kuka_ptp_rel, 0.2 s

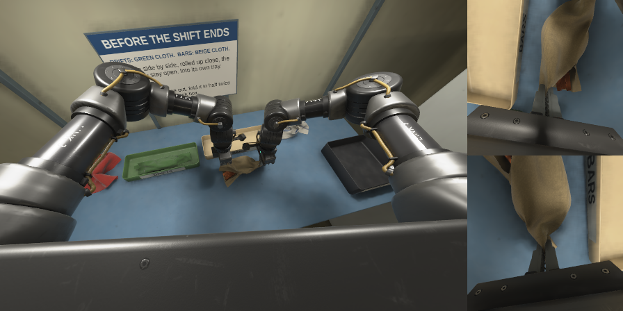R joints 83 20 -113 98 -65 -12 66, 484 -155 32, 3 0 -100, 98 19 3, 4. L joints 88 0 -114 90 -66 -4 101, 477 21 62, 2 1 -100, -98 -19 -3, 3. Torso joints 838. Base. Head -3 57. Camera 120 -4 670, 54 -3 -84, -5 -100 0

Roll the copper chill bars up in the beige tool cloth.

R: PTP_REL {A1 -0.78, A2 0.03, A3 -0.11, A4 -0.67, A5 0.34, A6 0.44, A7 -0.68}
R: GRIP(1.3)
L: PTP_REL {A1 -0.57, A2 0.16, A3 -0.02, A4 -0.74, A5 0.49, A6 0.49, A7 -0.87}
L: GRIP(0.0)
